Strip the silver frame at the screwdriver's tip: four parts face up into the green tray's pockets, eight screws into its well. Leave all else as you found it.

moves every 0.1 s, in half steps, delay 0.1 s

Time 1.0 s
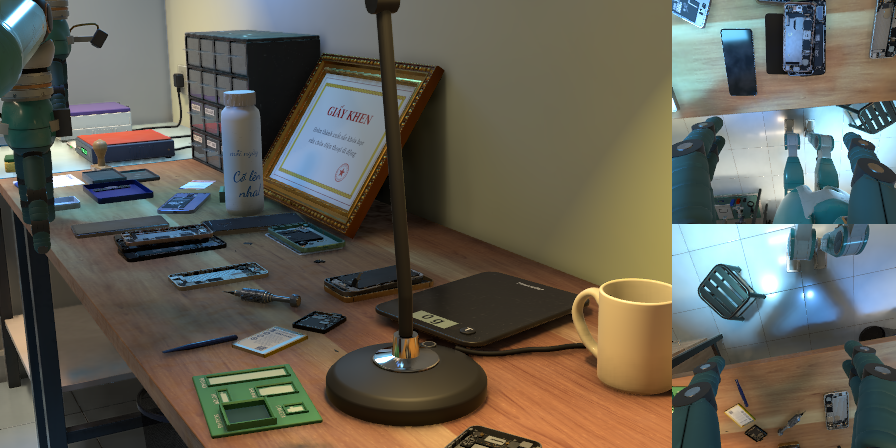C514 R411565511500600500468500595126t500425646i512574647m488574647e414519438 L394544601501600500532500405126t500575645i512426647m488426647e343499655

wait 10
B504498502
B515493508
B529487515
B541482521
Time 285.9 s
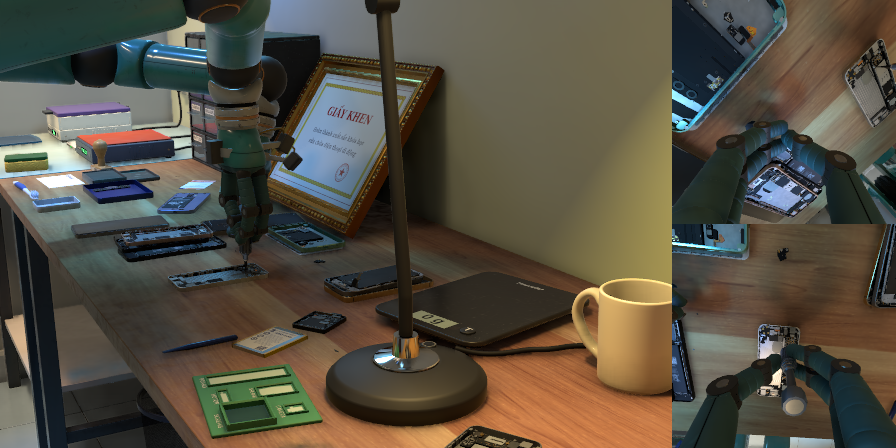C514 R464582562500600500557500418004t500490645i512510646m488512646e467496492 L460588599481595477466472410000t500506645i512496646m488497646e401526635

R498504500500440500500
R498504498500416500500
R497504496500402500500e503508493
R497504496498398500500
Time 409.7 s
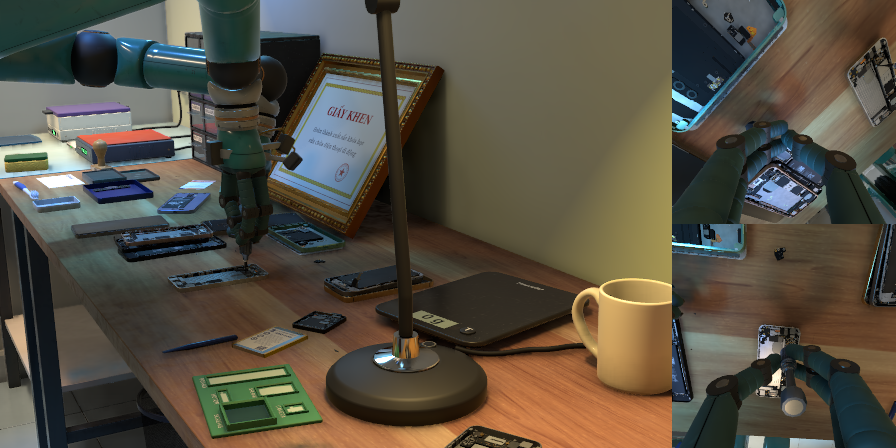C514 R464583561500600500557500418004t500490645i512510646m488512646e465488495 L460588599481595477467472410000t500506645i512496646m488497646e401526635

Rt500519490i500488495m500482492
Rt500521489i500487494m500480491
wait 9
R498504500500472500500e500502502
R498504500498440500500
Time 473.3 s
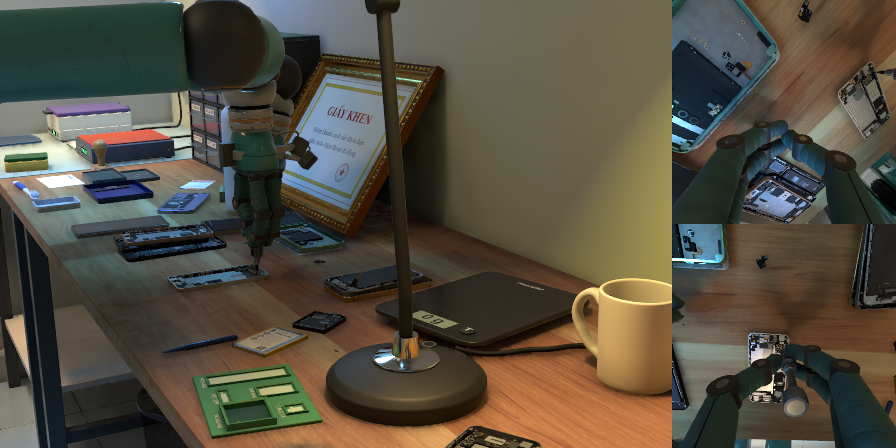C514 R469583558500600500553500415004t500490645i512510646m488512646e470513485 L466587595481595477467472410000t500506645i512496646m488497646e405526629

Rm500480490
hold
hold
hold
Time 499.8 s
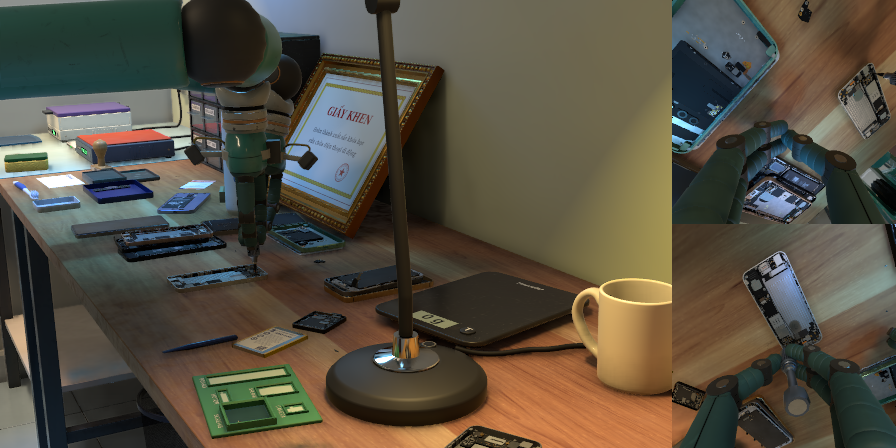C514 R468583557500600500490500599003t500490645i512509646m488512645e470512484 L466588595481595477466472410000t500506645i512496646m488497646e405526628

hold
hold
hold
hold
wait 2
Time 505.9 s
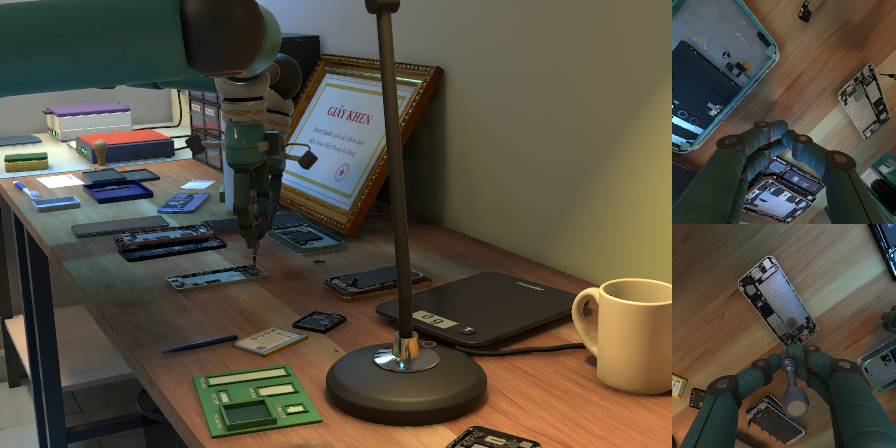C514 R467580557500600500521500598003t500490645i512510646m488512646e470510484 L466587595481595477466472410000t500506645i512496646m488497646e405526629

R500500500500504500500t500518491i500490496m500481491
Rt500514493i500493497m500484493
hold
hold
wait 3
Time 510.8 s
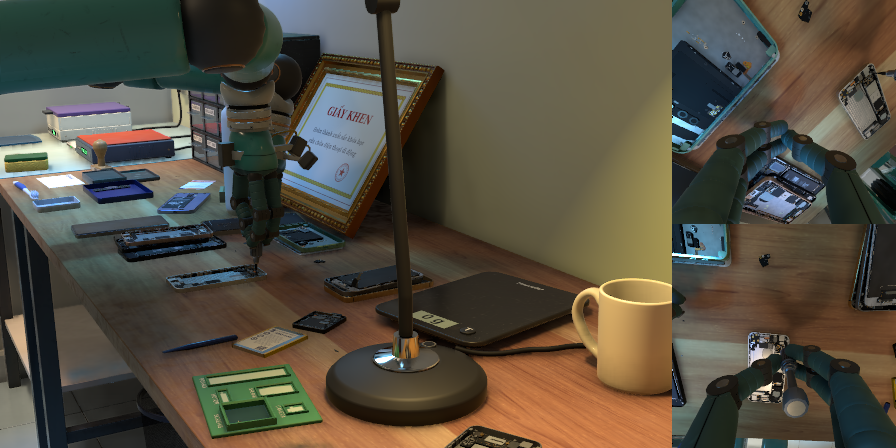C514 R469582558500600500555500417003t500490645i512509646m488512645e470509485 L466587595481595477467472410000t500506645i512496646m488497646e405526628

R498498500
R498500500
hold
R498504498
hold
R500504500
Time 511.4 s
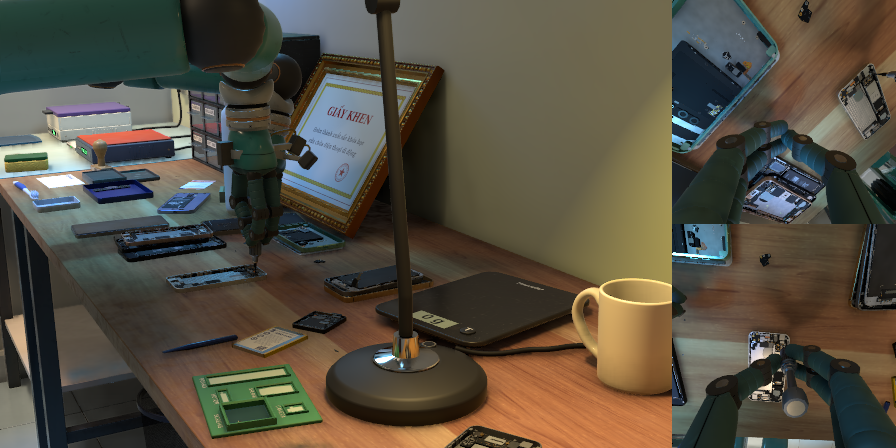C514 R468582558500600500555500417004t500490645i512510646m488512646e470508485 L466587595481595477466472410000t500506645i512496646m488497646e405526628

R500504502
R500504500
Rt500517492i500491497m500483492
Rt500519490i500490496m500481491
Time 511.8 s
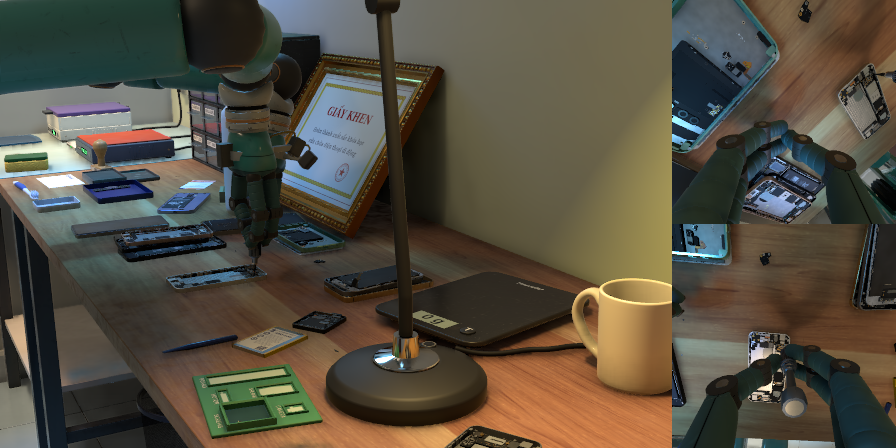C514 R468583558500600500555500417004t500490645i512510646m488512645e470509485 L466587595481595477466472410000t500506645i512496646m488497646e405526628

R500504500t500521489i500488495m500479490
hold
hold
hold
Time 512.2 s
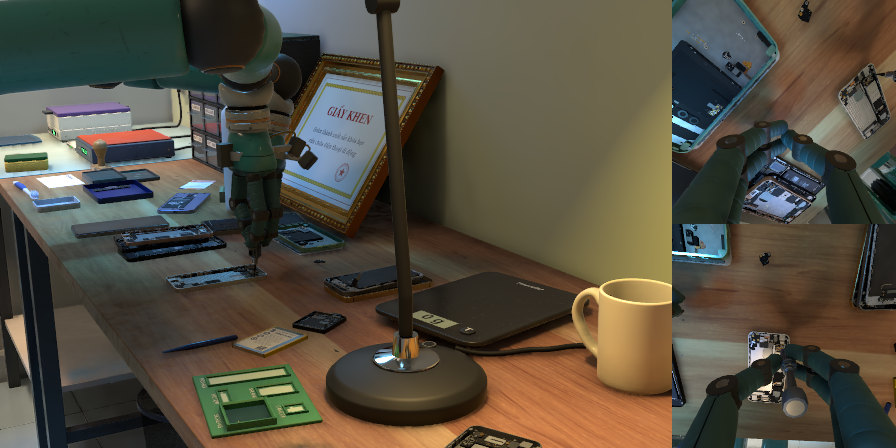C514 R468583558500600500555500417003t500490645i512509646m488512645e470509485 L466587595481595477467472410000t500506645i512496646m488497646e405526628

hold
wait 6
R500504500500470500500
R498504500500436500500
R496504501500412500500e500500500
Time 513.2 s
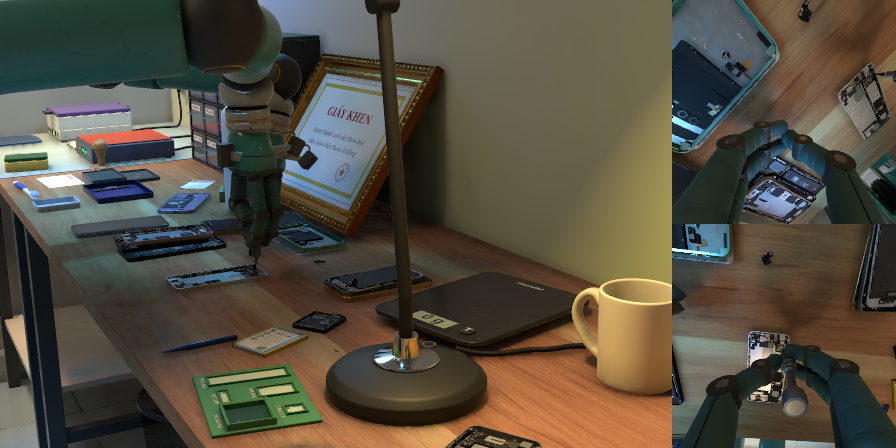C514 R468583558500600500567500426003t500490645i512509646m488512645e470509485 L466587595481595477466472410000t500506645i512496646m488497646e405526628

R496504501498398500500
R496504499498390500500
R496504499500390500500e500500500
R497504496500390500500
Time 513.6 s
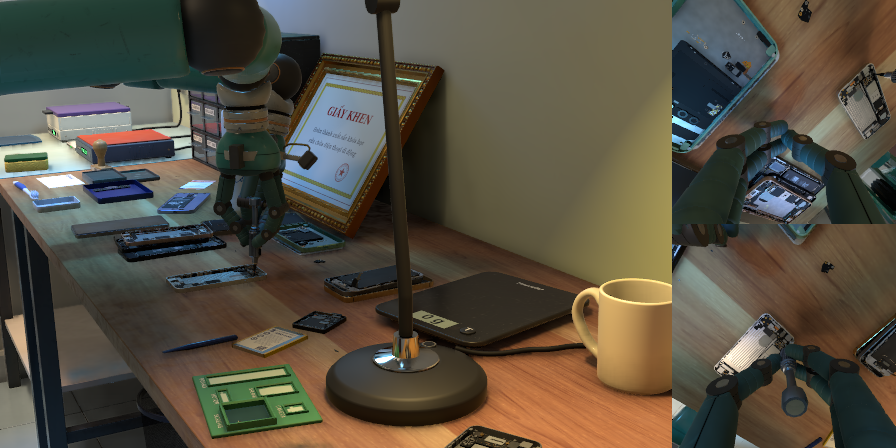C514 R467583558500600500598500480003t500490645i512509646m488512645e470509485 L466587595481595477466472410000t500506645i512496646m488497646e405526628

R497504496500390500500
R499504496500390500500
R499504496498390500500e500500500
R499504496498390500500
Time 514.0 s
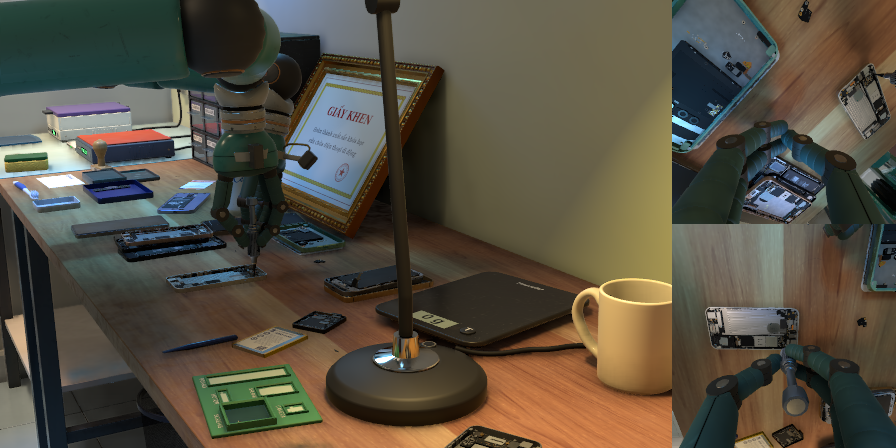C514 R467583558501600500582499557003t500490645i512509646m488512645e470510484 L466587595481595477467472410000t500506645i512496646m488497646e405526628

R499504496498390500500
R501504496498390500500
R502504498500398500500e500500500
R502504498500436502500
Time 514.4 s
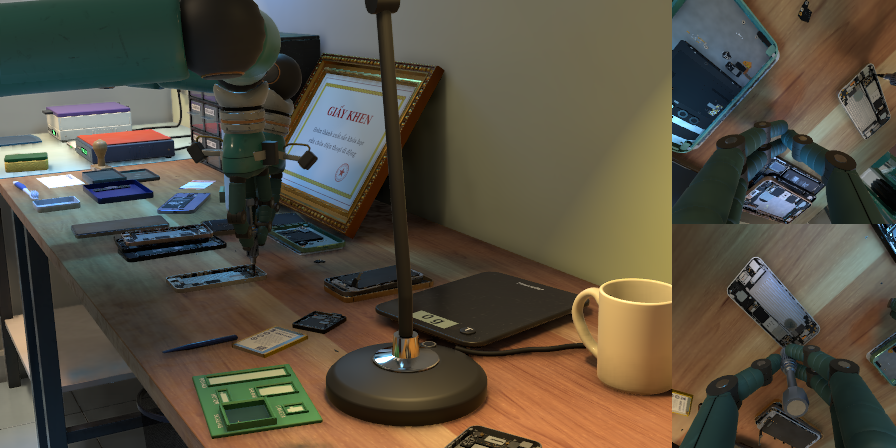C514 R467583557501600500507500600003t500490645i512509646m488512645e470510484 L466587595481595477467472410000t500506645i512496646m488497646e405526628

R500504498500474502500
hold
hold
hold
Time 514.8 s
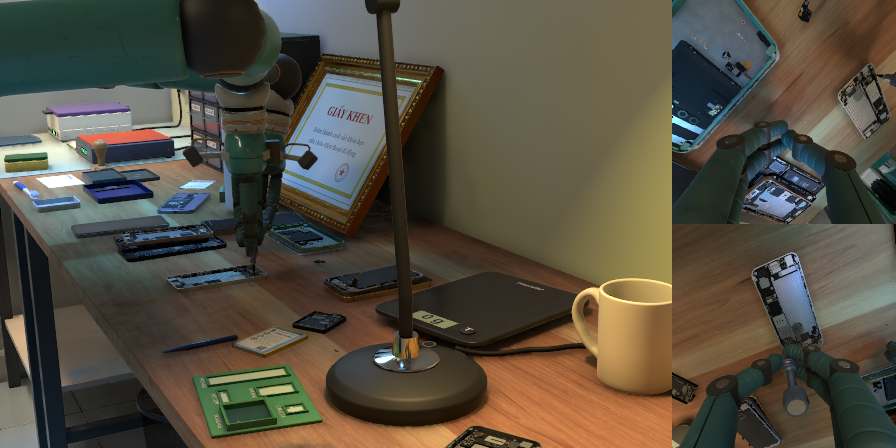C514 R467583557500600500487500599003t500490645i512509646m488512645e470510483 L466587595481595477466472410000t500506645i512496646m488497646e405526628

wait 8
R500498500
R500494500
Rt500518491i500490496m500481492
Rt500514493i500493497m500484493
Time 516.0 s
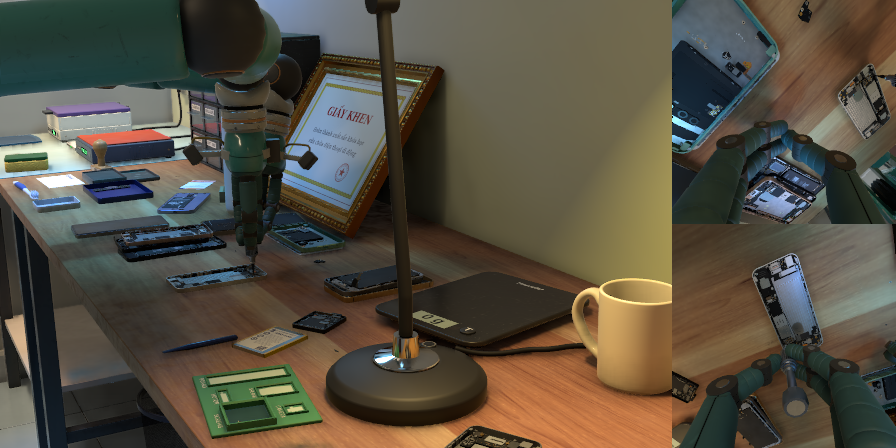C514 R467582557500600500487500599004t500490645i512509646m488512645e470510483 L466587595481595477467472410000t500506645i512496646m488497646e405526628

hold
R502500500
hold
R500502500
R500504500
R500506500
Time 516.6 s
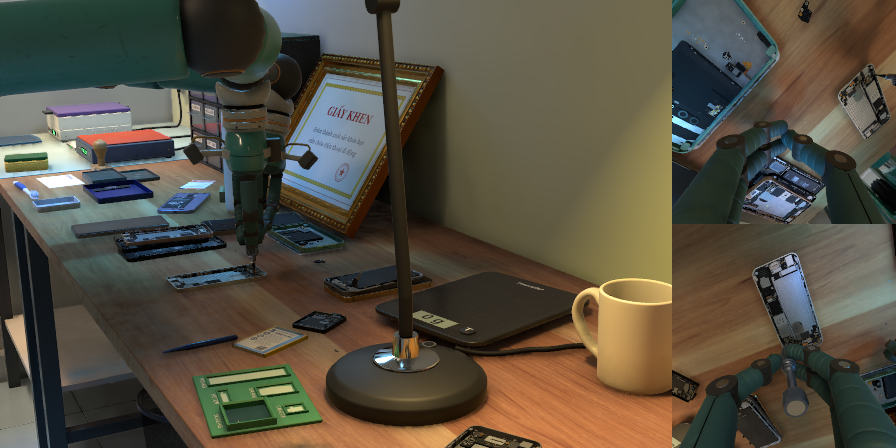C514 R467582557500600500487500599004t500490645i512510646m488512646e470510483 L466587595481595477466472410000t500506645i512496646m488497646e405526628

hold
R500504500
hold
Rt500516493i500492497
Rt500518491i500490496m500482492
Rt500520490i500489495m500480491
Rt500521489i500488495m500479490
hold
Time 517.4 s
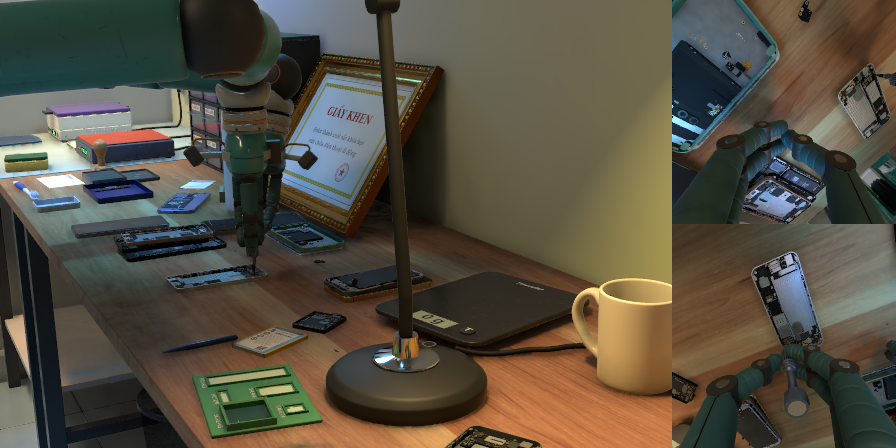C514 R467583557500600500487500599003t500490645i512509646m488512645e470510483 L466587595481595477466472410000t500506645i512496646m488497646e405526628

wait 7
R500498498
R500494498
Rt500518491i500490496m500481491
Rt500514493i500493497m500484493
R500498502
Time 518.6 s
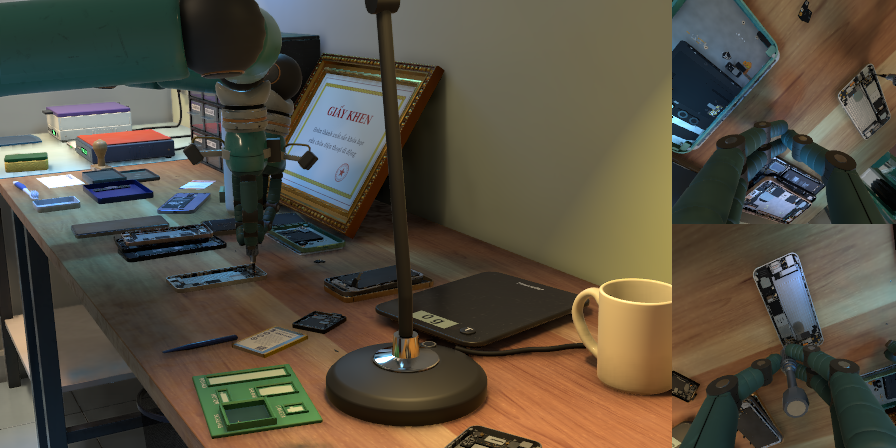C514 R467582557500600500488500599004t500490645i512510646m488512646e470510483 L466587595481595477466472410000t500506645i512496646m488497646e405526628

hold
R500502502
R500504502
R500504500
R500504500
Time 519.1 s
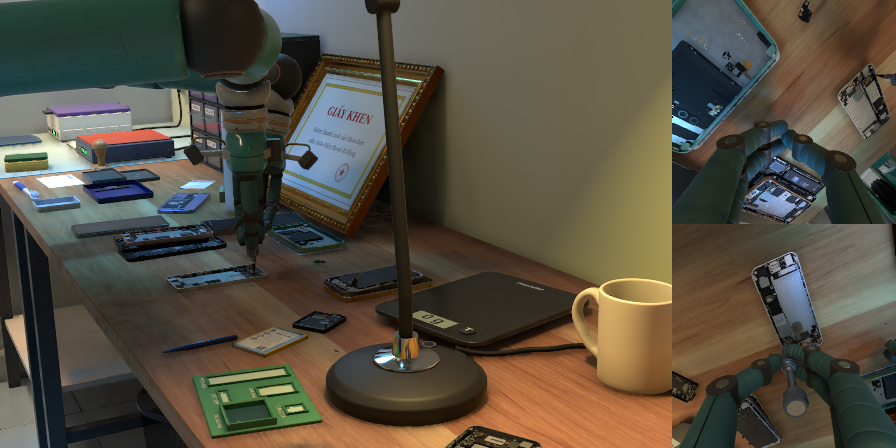C514 R467583557500600500487500599004t500490645i512510646m488512646e470510484 L466587595481595477467472410000t500506645i512496646m488497646e405526628

R500504500
R500504500
Rt500517492i500491496m500482492
Rt500519491i500489496m500481491
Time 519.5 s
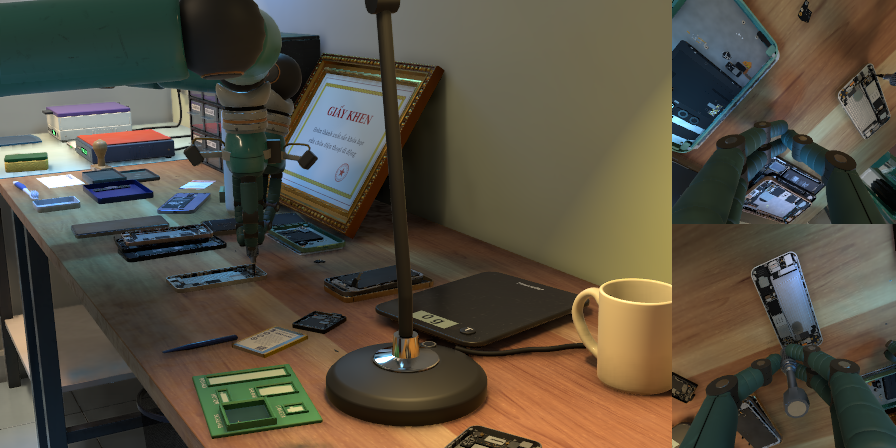C514 R467583557500600500487500599004t500490645i512510646m488512646e470510484 L466587595481595477467472410000t500506645i512496646m488497646e405526628

Rt500521489i500488495m500479490
hold
hold
hold
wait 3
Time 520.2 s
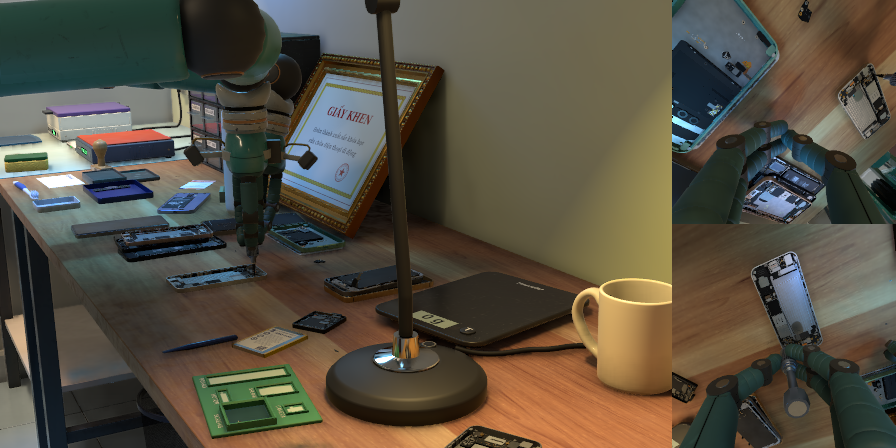C514 R467583557500600500487500599003t500490645i512509646m488512645e470510484 L466587595481595477466472410000t500506645i512496646m488497646e405526628

hold
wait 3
R500502500
R500500500
R500498500
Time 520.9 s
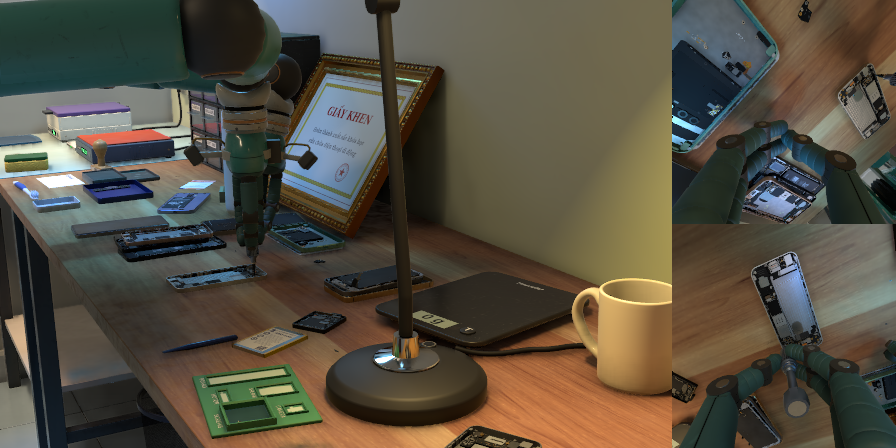C514 R467583557500600500487500599003t500490645i512509646m488512646e470510484 L466587595481595477466472410000t500506645i512496646m488497646e405526628

Rt500518491i500490496m500481491
R502500500t500514493i500493497m500484493
R502504500
hold
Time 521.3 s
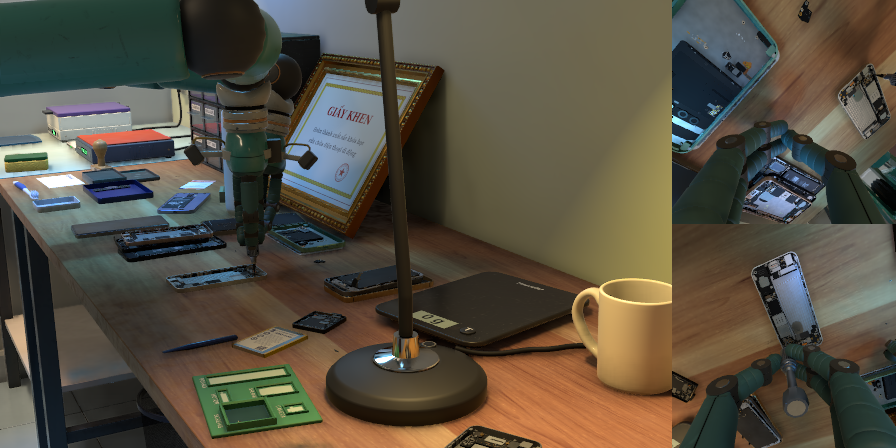C514 R467583557500600500487500599004t500490645i512510646m488512646e470510484 L466587595481595477466472410000t500506645i512496646m488497646e405526628

R500504500t500516493i500492497
R500506500t500518491i500490496m500482491
Rt500520490i500489495m500480490
Rt500521489i500488495m500479490
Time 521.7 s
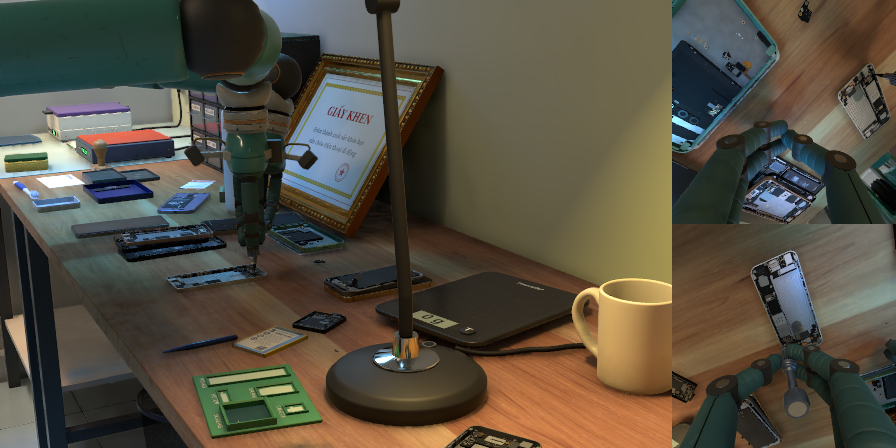C514 R468583557500600500487500599004t500490645i512509646m488512645e470510484 L466587595481595477466472410000t500506645i512496646m488497646e405526628

hold
hold
hold
hold
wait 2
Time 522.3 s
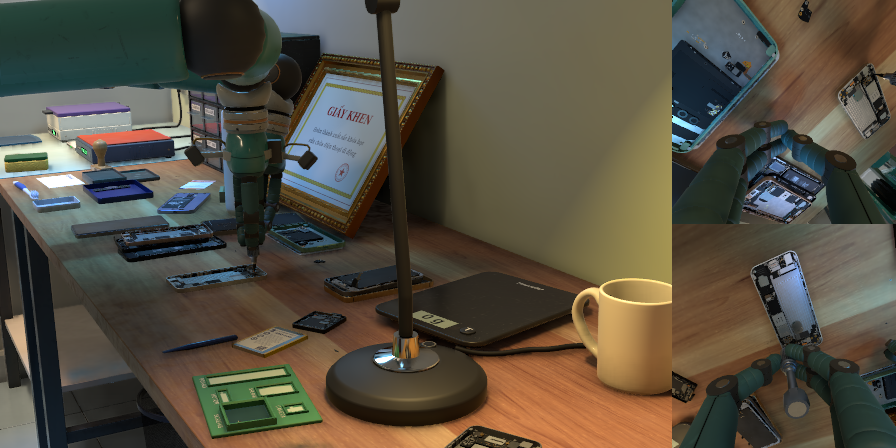C514 R468583557500600500487500599003t500490645i512509646m488512645e470510484 L466587595481595477467472410000t500506645i512496646m488497646e405526628

hold
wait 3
R500504498498472500500
R500504498498442500500
R502504498500420500500
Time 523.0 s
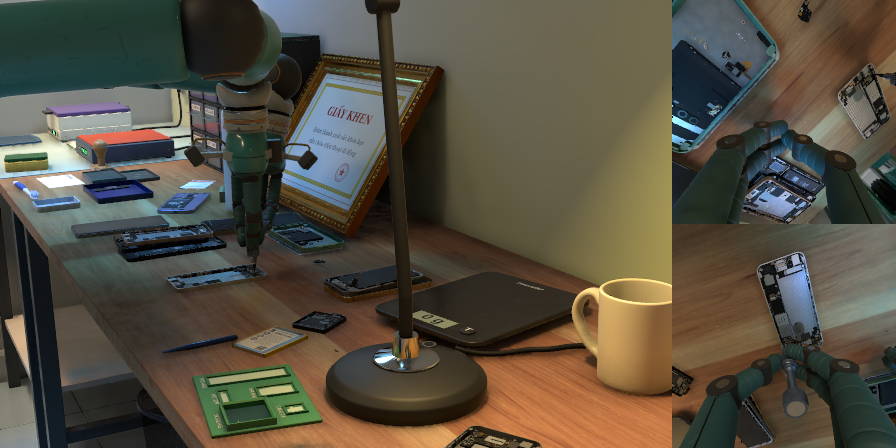C514 R468583557500600500468500595003t500490645i512509646m488512645e470511484 L466587595481595477466472410000t500506645i512496646m488497646e405526628

R502504498500408500500e500498500
R502504498500402500500
R502504500500400500500
R502504500498400500500
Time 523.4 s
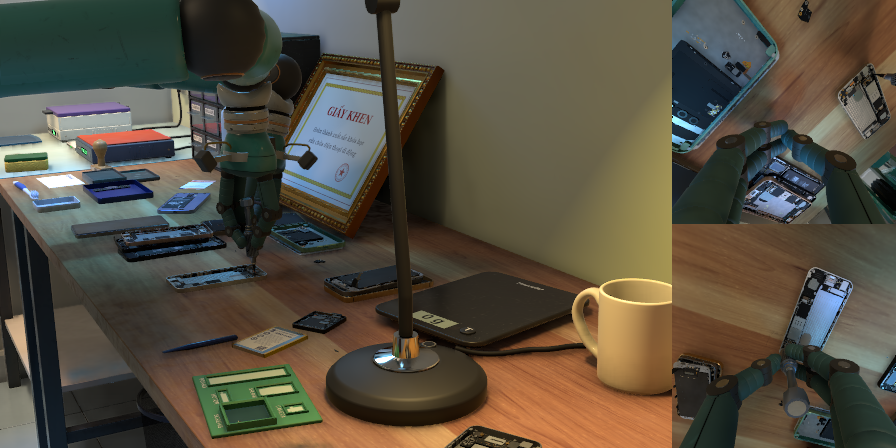C514 R468583557500600500420500560003t500490645i512509646m488512645e470510483 L466587595481595477466472410000t500506645i512496646m488497646e405526628

R502504500498406500500e500500500
R502504500500440500500
R500504500500478500500
hold
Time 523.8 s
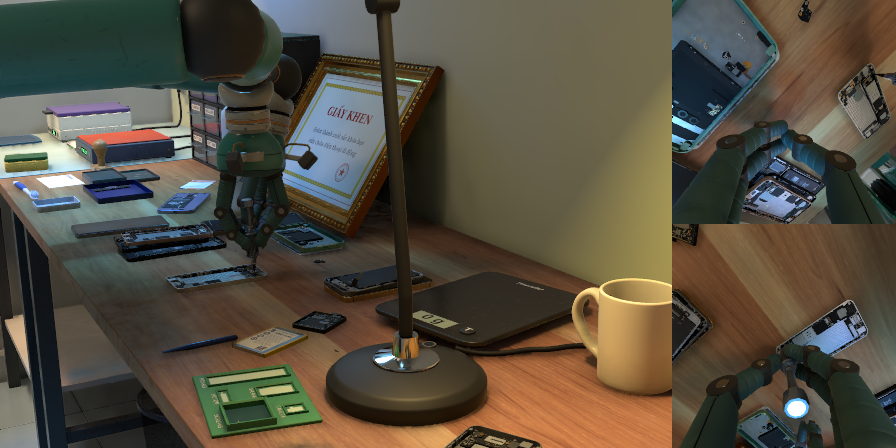C514 R468583557500600500401500511003t500490645i512509646m488512645e470511483 L466587595481595477466472410000t500506645i512496646m488497646e405526629

hold
hold
hold
hold
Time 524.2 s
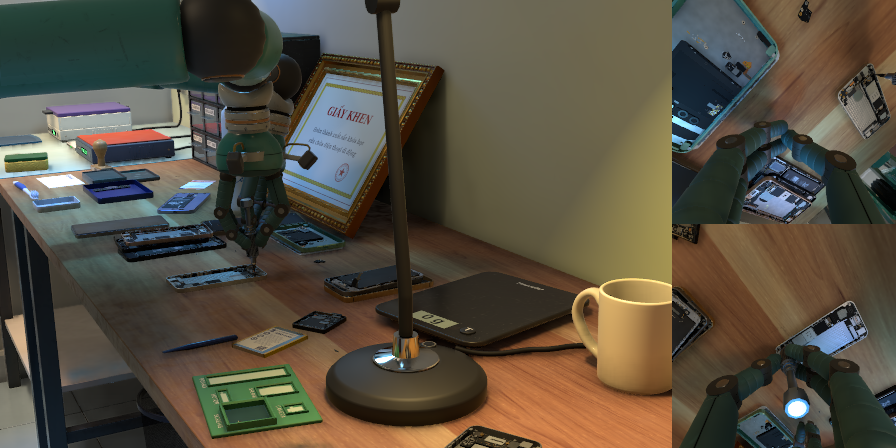C514 R468583557500600500401500511003t500490645i512509646m488512645e470511483 L466587595481595477466472410000t500506645i512496646m488497646e405526629

hold
hold
hold
hold
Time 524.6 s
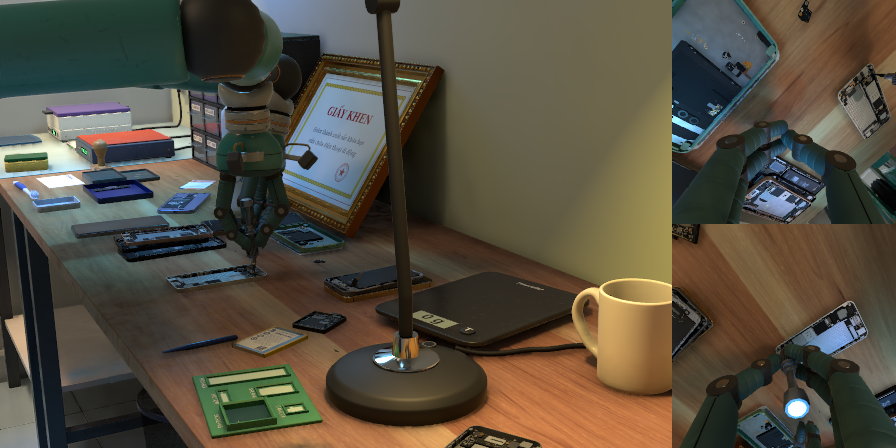C514 R468583557500600500401500511003t500490645i512509646m488512645e470511483 L466587595481595477467472410000t500506645i512496646m488497646e405526629

hold
hold
hold
R500504500500472500500
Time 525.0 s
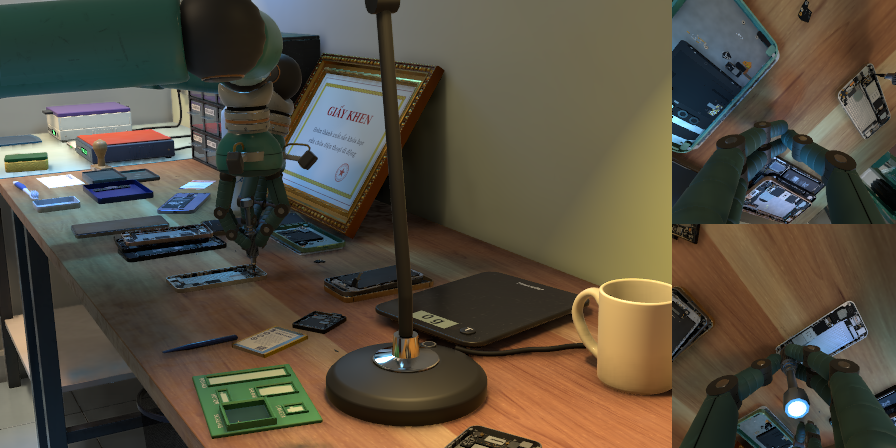C514 R468583557500600500401500511003t500490645i512509646m488512645e470511483 L466587595481595477467472410000t500506645i512496646m488497646e405526629

R502504500500440500500
R502504500498418500500
R502504502498408500500e500502502
R502504502498402500500
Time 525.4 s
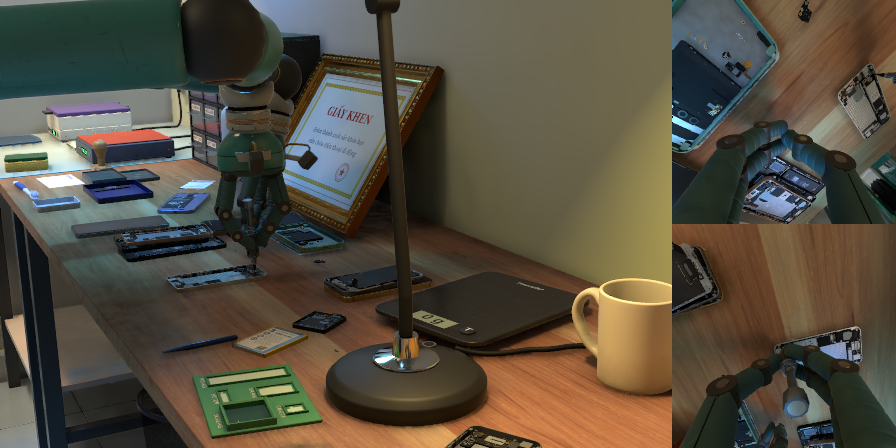C514 R469583557500600500409500458003t500490645i512509646m488512645e470511484 L466587595481595477466472410000t500506645i512496646m488497646e405526629

R502504502500400500500e500502500
R500504502500400500500
R500504500498408500500
R500504500498440500500e500500502
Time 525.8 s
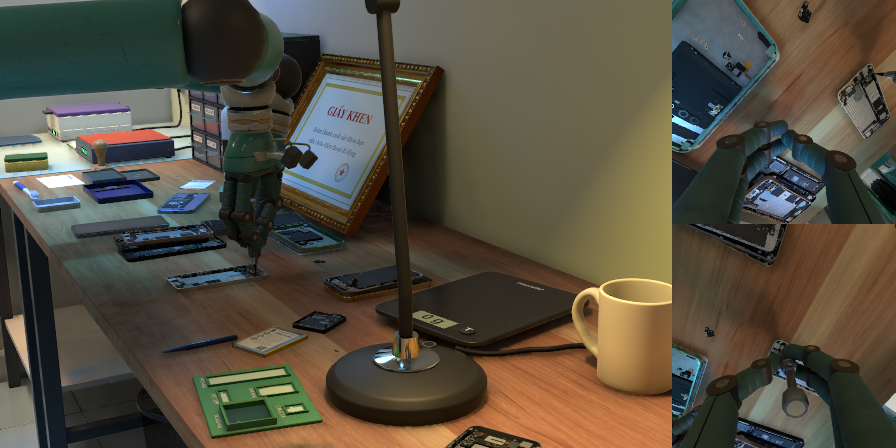C514 R469583558500600500451500413003t500490645i512509646m488512645e470512484 L466587595481595477466472410000t500506645i512496646m488497646e405526629

R500504500
hold
hold
hold
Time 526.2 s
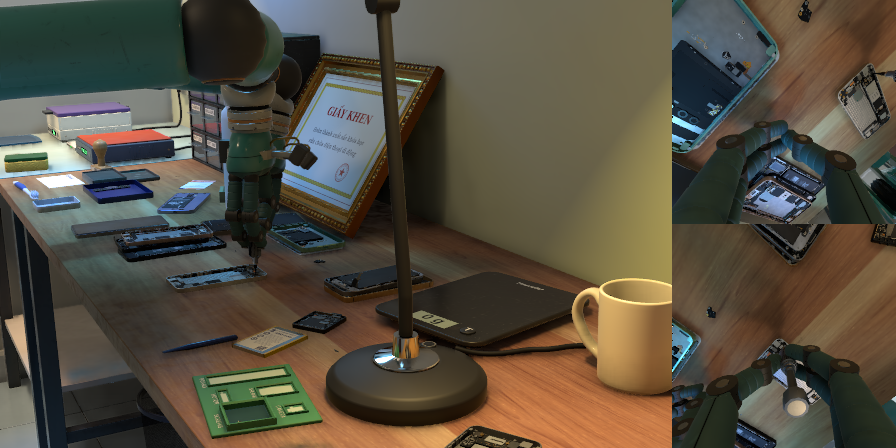C514 R469583558500600500467500406003t500490645i512509646m488512645e470511484 L466587595481595477466472410000t500506645i512496646m488497646e405526629

hold
hold
hold
hold
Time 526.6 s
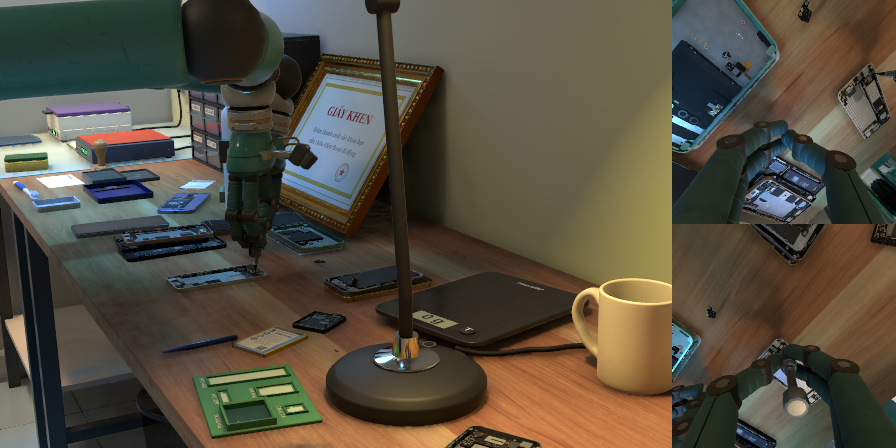C514 R469583558500600500467500406003t500490645i512509646m488512645e470511484 L466587595481595477466472410000t500506645i512496646m488497646e405526629

hold
hold
hold
hold
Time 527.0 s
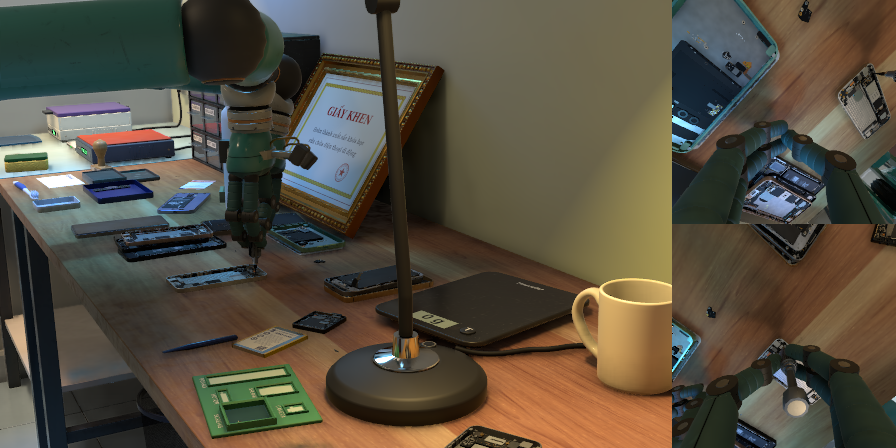C514 R469583558500600500467500406003t500490645i512509646m488512645e470511484 L466587595481595477467472410000t500506645i512496646m488497646e405526629

R500500498
R500496498
R500488500t500519491i500490496m500481492
R498482500500506500500t500515493i500494497m500485493
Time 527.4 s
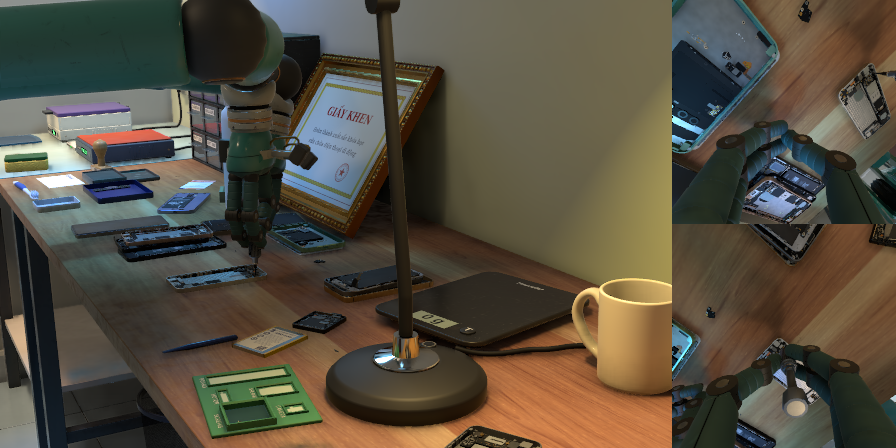C514 R469582557500600500467500406004t500490645i512509646m488512645e470511484 L466587595481595477467472410000t500506645i512496646m488497646e405526629

R500486500500542500500
R500496498500580500500i500493497m500484493e499494496
R500500498500598500500
R498500498502602500500t500517492i500491497m500482492
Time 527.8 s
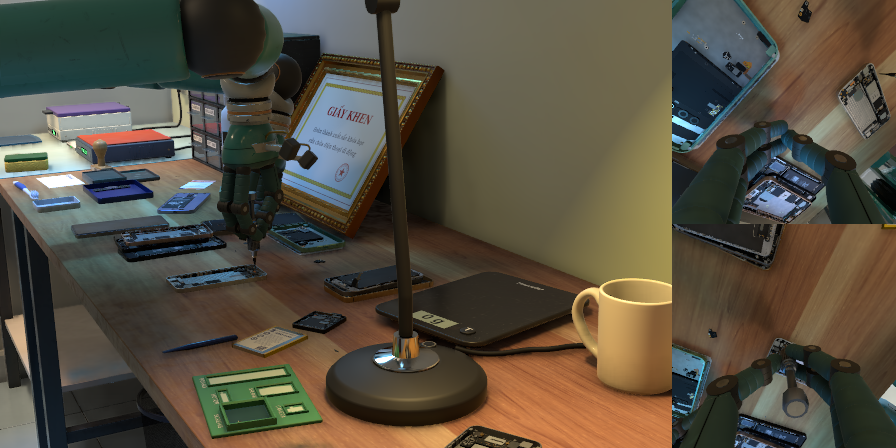C514 R469580557500600500427500432004t500490645i512510646m488512646e470510484 L466587595481595477466472410000t500506645i512496646m488497646e405526629

R498500498502604500500t500519490i500489495m500481491e500494498
R497500496500604500500t500521489i500487495m500479490
R498500498500602500500
R498500498500602500500i500488495
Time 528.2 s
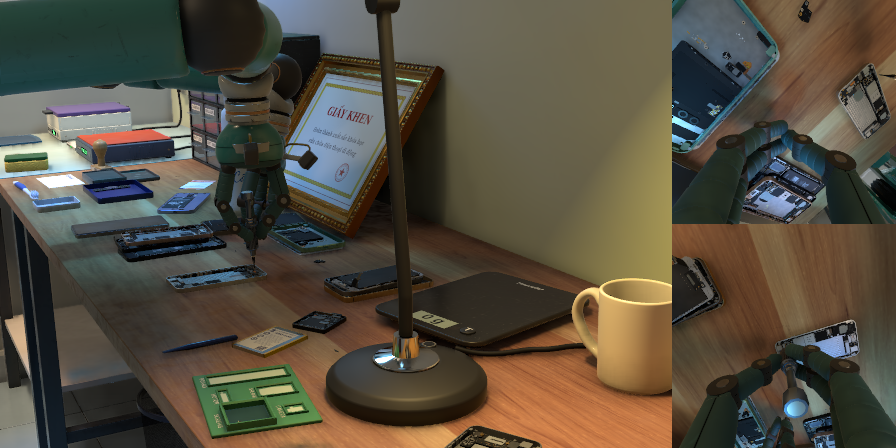C514 R468580557500600500400500491003t500490645i512509646m488512646e470509483 L466587595481595477467472410000t500506645i512496646m488497646e405526629

R498500498500604500500e500496498
R498500500500604500500
R498500500500602500500e499490504
R496500503502602500500
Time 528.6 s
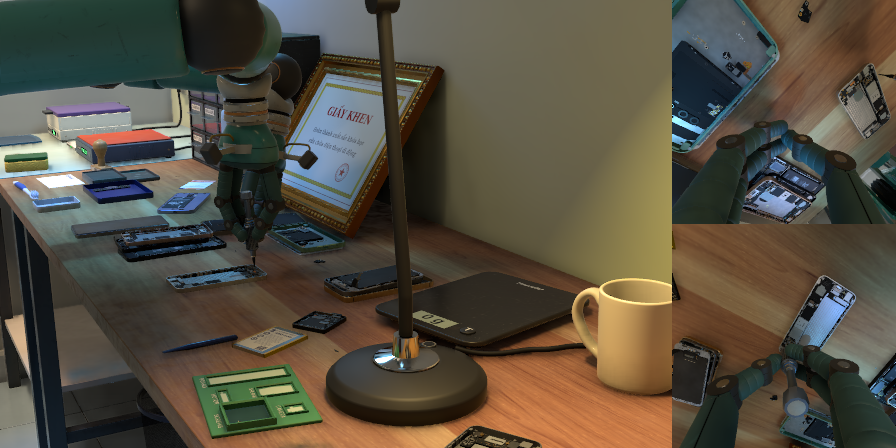C514 R468580557500600500422500562003t500490645i512509646m488512646e470509483 L466587595481595477467472410000t500506645i512496646m488497646e405526629

R496498503502604500500
R496500501500604502500
R498500502500602500500e500498502
R499500504500596500500
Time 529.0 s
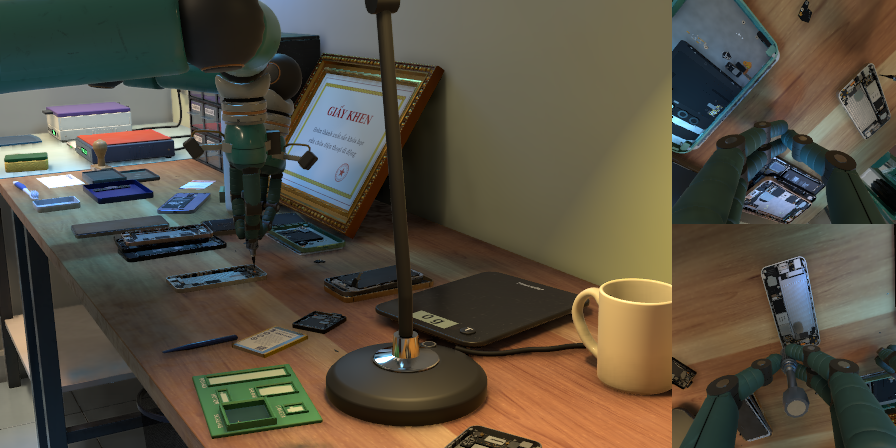C514 R467580557500600500495500600003t500490645i512509646m488512646e470508484 L466587595481595477466472410000t500506645i512496646m488497646e405526628

R498500502500562500500
hold
Rt500518490i500490495m500481491
Rt500514493i500493497m500484493
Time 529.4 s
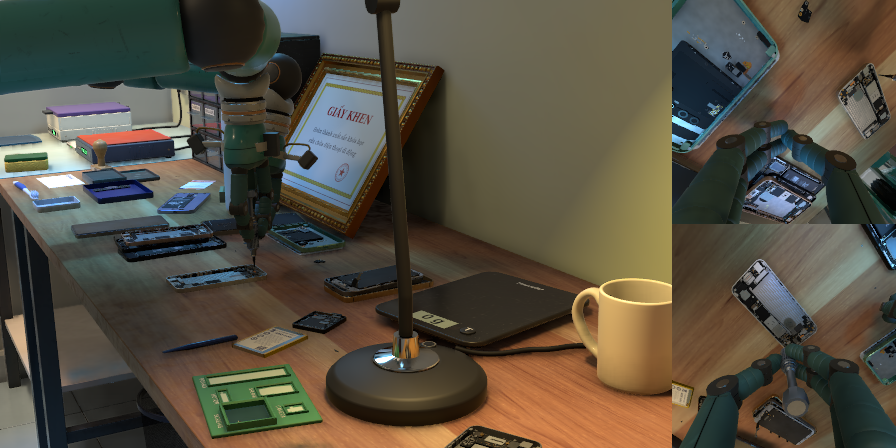C514 R467580557500600500522500597004t500490645i512510646m488512646e470508484 L466587595481595477466472410000t500506645i512496646m488497646e405526629

hold
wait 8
R500500502502544500500e499492504
R500500502502588500500
R501498504500604500500t500516493i500492497m500483493
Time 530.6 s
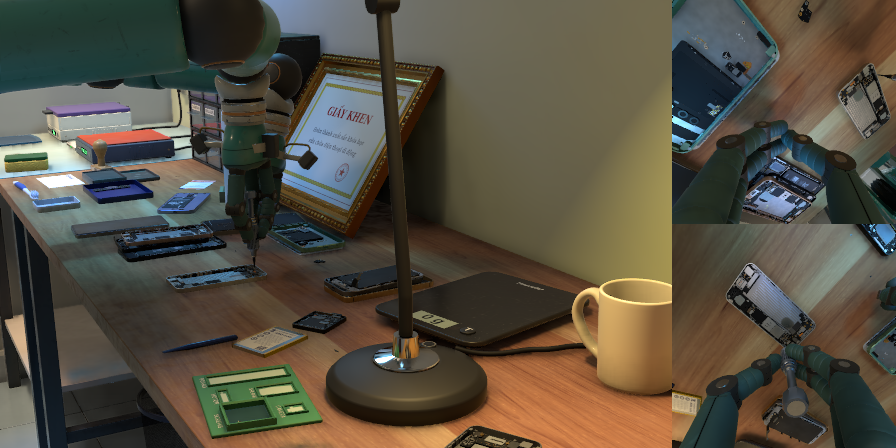C514 R467580558500600500551500586004t500490645i512510646m488512646e470507484 L466587595481595477466472410000t500506645i512496646m488497646e405526628

R501500504500604500500t500518491i500490496m500482492
R503498504500604500500t500520490i500488495m500480491e499492506
R502500502502606500500t500521489m500479490
R502498502502606500500
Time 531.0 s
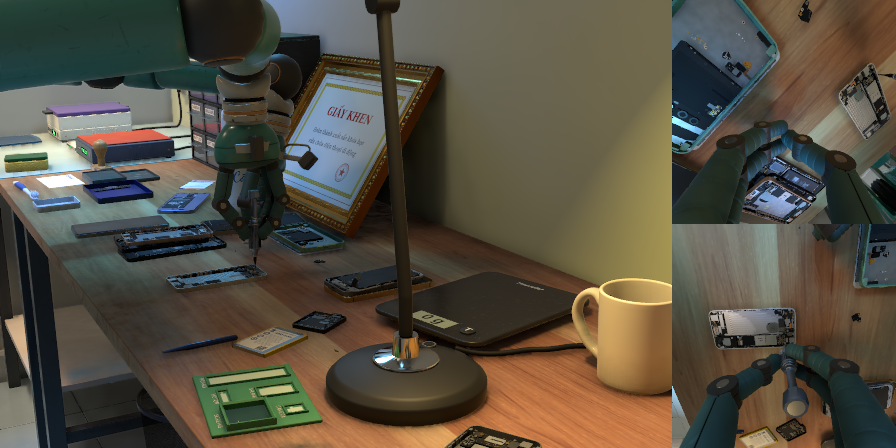C514 R468580558500600500597500526004t500490645i512509646m488512646e470506485 L466587595481595477466472410000t500506645i512496646m488497646e405526628

R502500500500604500500
R504500501500606500500e499494506
R502500502500606500500
R502500500500606500500
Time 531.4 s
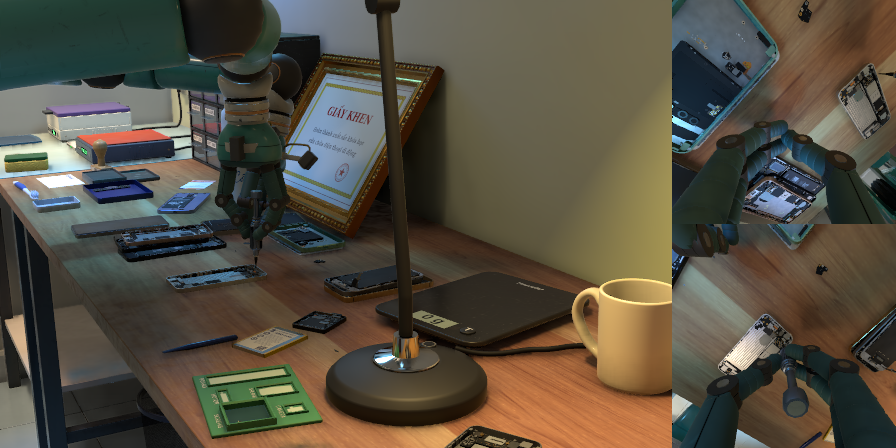C514 R468580558500600500591500459003t500490645i512509646m488512646e470506485 L466587595481595477466472410000t500506645i512496646m488497646e405526628

R502500500502598500500e500496498
R502506498502562500500
R502510498500524500500
R500512498t500518490i500490495m500481491
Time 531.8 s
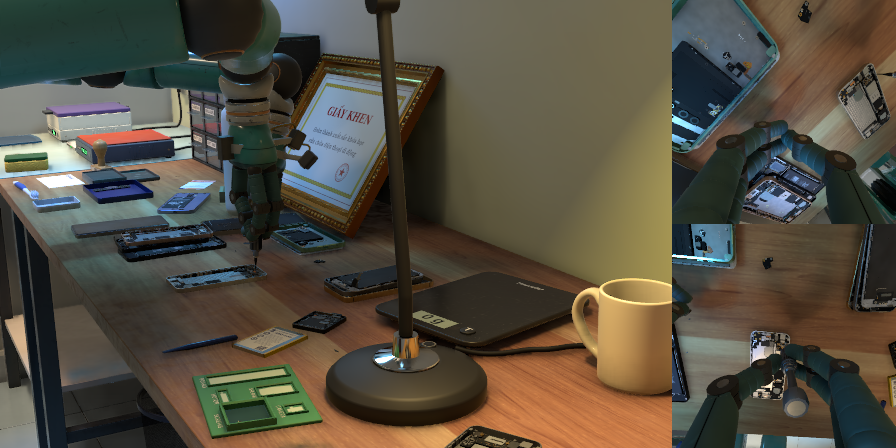C514 R468581558500600500555500417003t500490645i512509646m488512646e470505485 L466587595481595477467472410000t500506645i512496646m488497646e405526628

R500508500t500514493i500493497m500484493
R500508500
hold
R500504500
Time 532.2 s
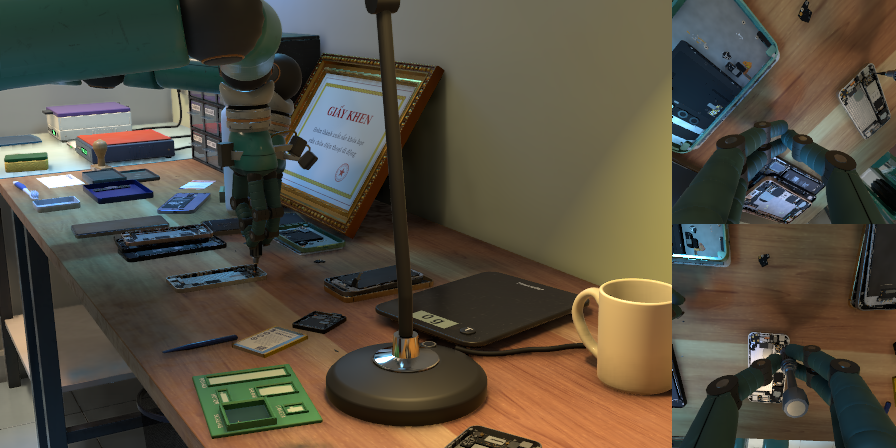C514 R468583558500600500555500416004t500490645i512510646m488512646e470507486 L466587595481595477467472410000t500506645i512496646m488497646e405526628

hold
R500504500
Rt500517492i500491496m500482492
Rt500519490i500489495m500481491
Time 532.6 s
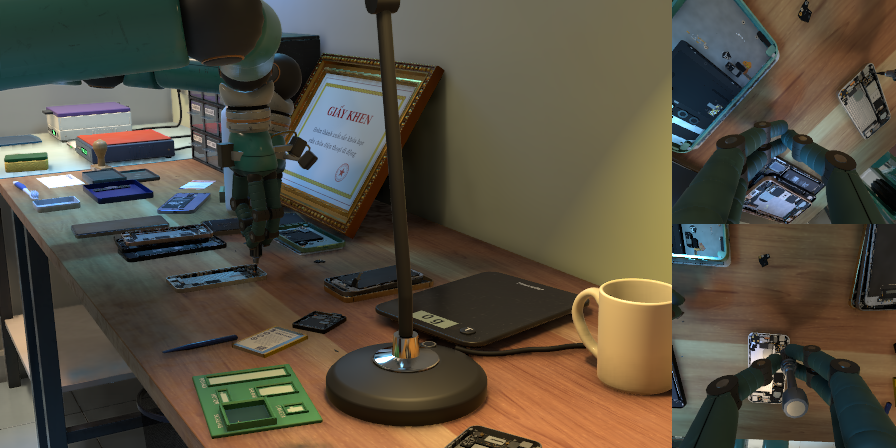C514 R469583558500600500555500416004t500490645i512510646m488512646e470507486 L466587595481595477466472410000t500506645i512496646m488497646e405526628

Rt500521489i500488495m500479490
hold
hold
hold
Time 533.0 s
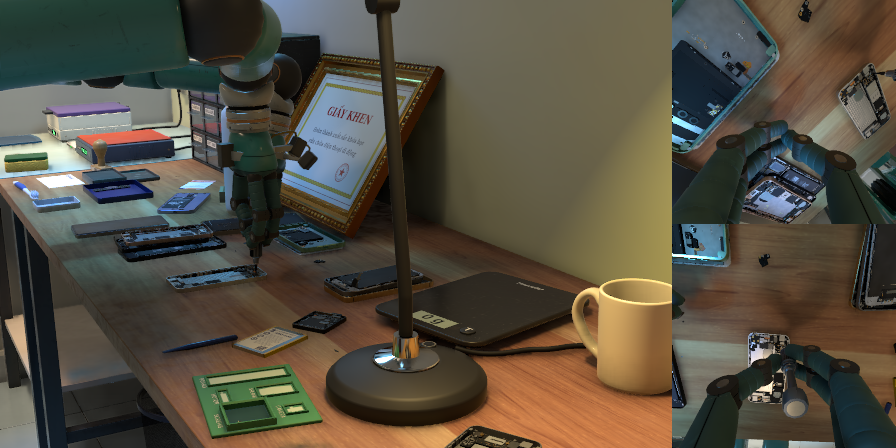C514 R469583558500600500555500416003t500490645i512509646m488512645e470507486 L466587595481595477467472410000t500506645i512496646m488497646e405526628

hold
hold
hold
hold
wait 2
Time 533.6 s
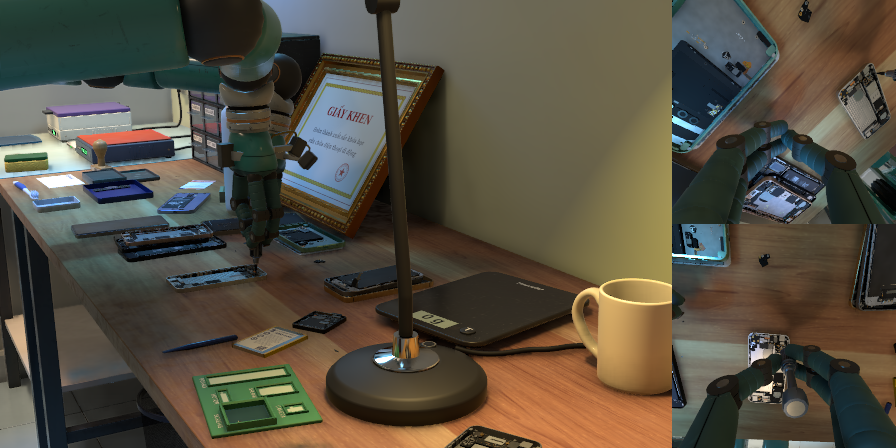C514 R468583558500600500555500416003t500490645i512509646m488512645e470507486 L466587595481595477466472410000t500506645i512496646m488497646e405526628

R500500500
R500498500
R500498500
Rt500516493i500492497m500483493
